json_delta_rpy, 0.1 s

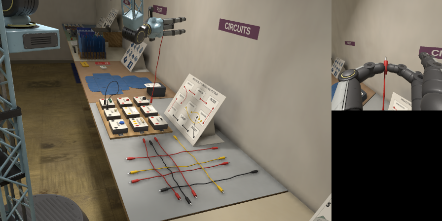R 741 -217 567, 98 12 13, 12 -99 -1, 4, tips 0 -17 158, 30 94 177, 0 10 161, -30 95 176. Base. Camera -431 -1201 712, 72 58 -39, 65 -75 8

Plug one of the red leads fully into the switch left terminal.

{"arm": {"position": {"x": 16.5, "y": 18.8, "z": -1.1}, "rotation": {"roll": 0.1, "pitch": 0.1, "yaw": 0.5}, "grip": 0.00, "thumb": {"thumb_x": 0.0, "thumb_y": 1.5, "thumb_z": -1.5}, "middle": {"middle_x": 0.0, "middle_y": -2.5, "middle_z": -2.0}}}
